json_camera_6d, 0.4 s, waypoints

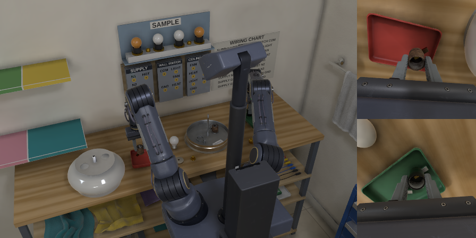R 410 -53 2008, 2 81 58, 14 -58 80, 33. L -188 137 1705, 3 81 58, -94 22 -26, 33. Base. Camera 2042, -3 -81 -58
{"right": {"position": [0.410, -0.053, 2.008], "rotation": [-0.989, -0.065, 0.132, 0.145, -0.580, 0.802], "gripper": 0.033}, "left": {"position": [-0.188, 0.137, 1.705], "rotation": [0.334, 0.543, -0.770, -0.942, 0.216, -0.256], "gripper": 0.033}, "base": [0.000, 0.000, 0.000]}

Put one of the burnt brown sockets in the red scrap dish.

{"right": {"position": [0.410, -0.053, 2.008], "rotation": [-0.989, -0.066, 0.133, 0.146, -0.582, 0.800], "gripper": 0.027}, "left": {"position": [-0.186, 0.165, 1.725], "rotation": [0.334, 0.543, -0.771, -0.942, 0.217, -0.256], "gripper": 0.028}, "base": [0.001, 0.000, 0.000]}
